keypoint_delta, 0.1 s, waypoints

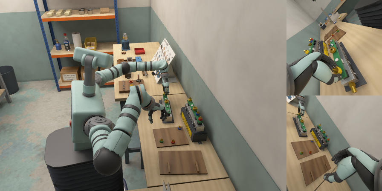R 54 667 803, 0 100 0, 90 0 44, 42, tips 13 12 105, 18 66 105, 3 67 105. L 150 904 1398, 0 100 -1, -27 1 96, 16, tips 12 -25 104, 18 -54 105, 3 -52 105. Base. Camera 1002, -1 55 83, 100 1 0

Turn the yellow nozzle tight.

R500500500497500498505500502t500499500i500500500m501500500 L500500500500499496500499505t500500499i500499500m500500499 B500500500
